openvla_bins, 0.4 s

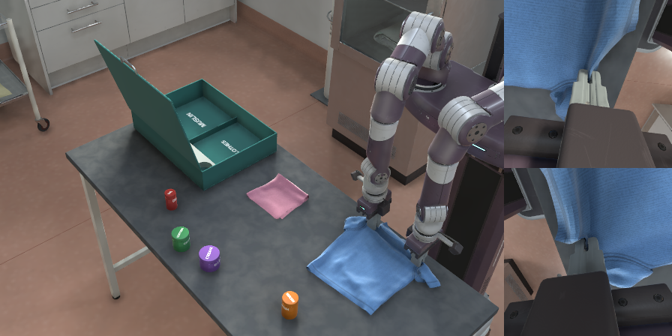R 359 164 1757, 11 72 69, -77 50 -40, 3. L 463 256 1656, 5 68 73, 77 -49 40, 3. Base. Camera 1317, 0 -75 -66

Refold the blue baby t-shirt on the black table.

128 129 129 128 128 128 3 129 128 129 128 128 128 5 128 128 128
